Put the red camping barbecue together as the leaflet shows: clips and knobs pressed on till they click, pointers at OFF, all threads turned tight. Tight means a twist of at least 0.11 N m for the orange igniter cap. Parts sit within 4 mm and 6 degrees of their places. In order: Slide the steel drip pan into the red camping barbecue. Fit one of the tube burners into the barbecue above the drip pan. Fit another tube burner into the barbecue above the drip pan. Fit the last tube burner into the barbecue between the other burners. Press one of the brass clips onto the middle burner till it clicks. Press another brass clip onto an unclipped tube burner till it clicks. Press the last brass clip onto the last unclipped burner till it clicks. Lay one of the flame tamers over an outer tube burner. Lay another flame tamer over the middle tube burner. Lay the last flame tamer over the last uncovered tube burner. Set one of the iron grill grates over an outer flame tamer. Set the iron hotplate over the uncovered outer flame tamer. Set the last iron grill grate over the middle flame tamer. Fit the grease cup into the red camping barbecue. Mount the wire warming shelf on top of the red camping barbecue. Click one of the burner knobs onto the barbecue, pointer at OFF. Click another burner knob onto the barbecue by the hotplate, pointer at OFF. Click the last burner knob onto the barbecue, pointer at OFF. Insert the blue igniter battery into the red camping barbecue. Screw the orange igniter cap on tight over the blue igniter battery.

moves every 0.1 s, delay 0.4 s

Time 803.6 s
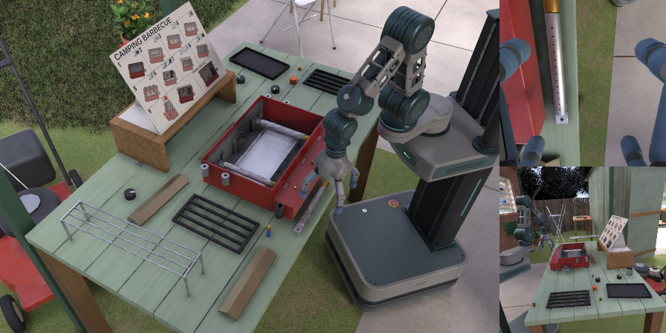C545 R557766483500600500524500403141t500420658i580500658m500580657r420500657e594647510

R501521500t500504500i495500500m500495500r505500500
R501516499500500502500
R502512499501500503500t500509500i490500500m500490500r510500500
R504509498502500503500t500499500i495500500m500495500r501500500
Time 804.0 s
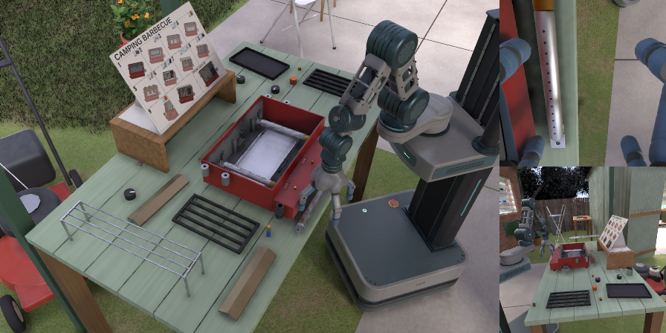C545 R557780483501600500525500403141t500420658i580500658m500580657r420500657e584652503

R504509498502500502500i490500500m500490500
R501507499501500502500t500506501i493500501m500493501r509500502
R498501502501500503500t500509501i491500501m500491501r513500502
R497499503502500503500t500510500i493500501m500493501r513500501
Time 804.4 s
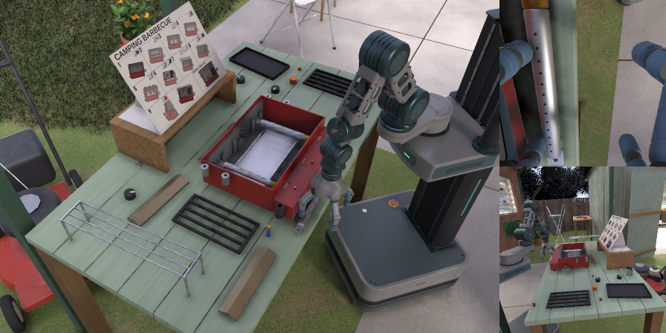C545 R557786483496600502525503403130t500423657i573500658m500573657r424500657e583655499

R497499502502500503500t500508500i491500500m500491500r512500500
R496499502502500503500t500509499i490500499m500489499r512500499
R496499503502500504500t500510499i488500498m500487498r513500498
R497500502502500503500t500512499i486500498m500485498r515500498
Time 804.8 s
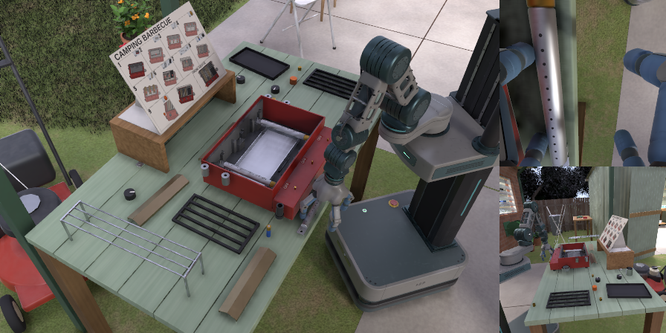C545 R557788483493600504525506403117t500429658i565500658m500565658r432500659e583656497

R497500502502500503500t500503500i496500500m500496500r503500500
R496500502502500503500t500512500i490500500m500495500r499500500
R497500502502500503500t500512501i491500501m500491501
R497500502502500503500t500512500i488500500m500489500
